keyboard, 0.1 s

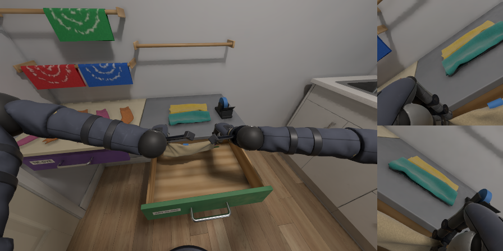R 124 417 407, -13 96 25, -14 -26 95, 0, tips 15 39 125, 24 49 125, 6 47 125, -10 41 60, -21 40 54. L -96 398 377, 1 96 28, 20 27 -94, 0, tips 15 -44 125, 26 -50 126, 5 -46 125, -10 -43 56, -22 -42 51. Base. Head 0 39. Camera 1256, 0 63 78, 100 0 0

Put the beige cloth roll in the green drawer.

R> f7 L> f6 s1 i1
